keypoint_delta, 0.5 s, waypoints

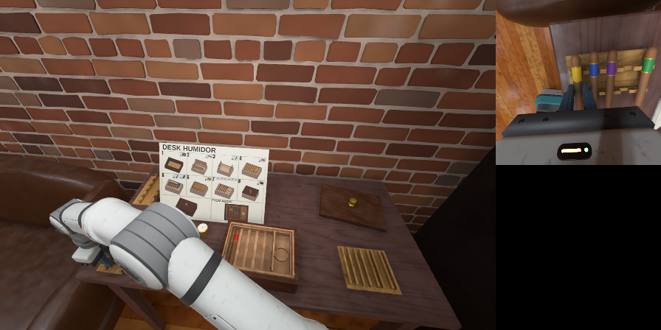R -436 655 322, 1 100 0, 12 0 99, 16. Base. Camera 707, 0 64 77, 100 0 0

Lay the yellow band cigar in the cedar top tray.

R535432503496499506502499494 B500500500
